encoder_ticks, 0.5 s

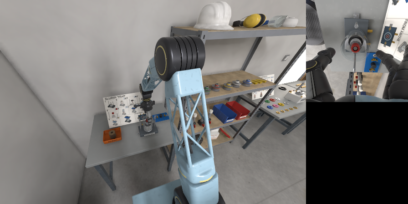R joints -4 26 0 109 0 44 3, 676 38 987, 1 0 -100, 100 0 1, 111, tips 0 -71 176, 30 121 160, 0 63 178, -30 122 159. Torso joints 493. Camera 23 179 1657, 76 -22 -61, -28 -96 0
2005,2347,2045,3288,2049,2552,2084,111,0,-71,176,30,121,160,0,63,178,-30,122,159,493

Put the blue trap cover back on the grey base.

2011,2344,2044,3287,2050,2558,2077,100,0,-63,176,30,124,157,0,58,178,-30,124,158,493
